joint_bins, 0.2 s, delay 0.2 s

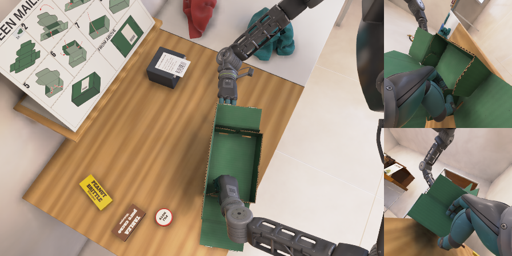R joints 19 24 -59 64 -37 60 53, 359 30 96, -5 79 -61, -5 61 79, 58, tips 15 10 124, 21 83 126, 5 83 125, -13 84 122. L joints -19 41 -16 95 93 -41 -119, 357 259 40, 44 -12 -89, 0 99 -13, 0, tips 22 -34 106, 19 -49 108, 7 -45 62, -10 -43 55. Torso joints 551. Base. Camera 346 551 1138, 11 -41 -91, -98 -18 -4

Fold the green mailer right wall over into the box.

124 130 133 126 133 131 122 161 128 128 128 128 128 128 127 129 128 128 128 128 128 128 128 128 128 128 128 0 128 128 128 128 128 128 128 128 128 128 128 128 128 128 128 128
